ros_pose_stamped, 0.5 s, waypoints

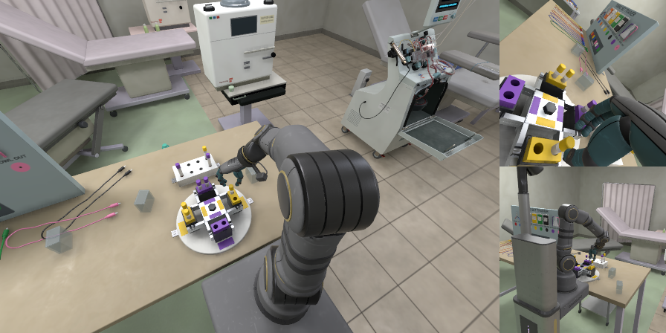R 381 -2 143, 1 3 -100, 54 84 3, 28, tips 12 19 104, 18 60 105, 4 59 105. Base. Camera 8 122 672, 58 -30 -75, -46 -89 0
pose: {position: {x: 0.3811, y: -0.0017, z: 0.1433}, orientation: {x: -0.281, y: -0.960, z: -0.014, w: 0.000}}
gripper: {position: 0.0282}
thumb: {thumb_x: 0.0124, thumb_y: 0.0189, thumb_z: 0.1044}
index: {index_x: 0.0180, index_y: 0.0601, index_z: 0.1054}
middle: {middle_x: 0.0038, middle_y: 0.0594, middle_z: 0.1050}
base: {forward: 0.0000, left: 0.0000, turn_left: 0.000}

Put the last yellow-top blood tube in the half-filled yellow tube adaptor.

pose: {position: {x: 0.5045, y: 0.0058, z: 0.1536}, orientation: {x: -0.346, y: -0.938, z: -0.007, w: -0.002}}
gripper: {position: 0.0287}
thumb: {thumb_x: 0.0125, thumb_y: 0.0188, thumb_z: 0.1045}
middle: {middle_x: 0.0039, middle_y: 0.0592, middle_z: 0.1051}
base: {forward: 0.0002, left: -0.0002, turn_left: 0.000}
